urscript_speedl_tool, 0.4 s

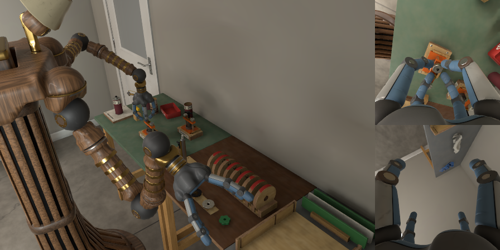R 55 700 671, 66 57 -49, 55 -81 -21, 195, tips 0 -110 179, 109 0 179, 0 109 179, -109 0 179. L -338 994 1815, 0 100 0, -24 0 97, 33, tips 0 26 179, 26 0 178, -1 -26 178, -26 0 178. Base. Camera 1131, -4 51 86, 100 7 0

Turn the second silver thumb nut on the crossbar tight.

speedl(in_tool([-0.001, 0.000, -0.001, 0.00, 0.00, 0.00]), a=5) # right
rq_move(0) # right
set_thumb([0.000, 0.000, 0.000]) # right
set_index([0.000, 0.000, 0.000]) # right
set_middle([0.000, 0.000, 0.000]) # right
set_ring([0.000, 0.000, 0.000]) # right
speedl(in_tool([0.000, -0.001, 0.000, 0.00, -0.02, -1.77]), a=5) # left
rq_move(212) # left
set_thumb([0.000, 0.000, 0.000]) # left
set_index([0.000, 0.000, 0.000]) # left
set_middle([0.000, 0.000, 0.000]) # left
set_ring([0.000, 0.000, 0.000]) # left
set_base([0.000, 0.000, 0.000])
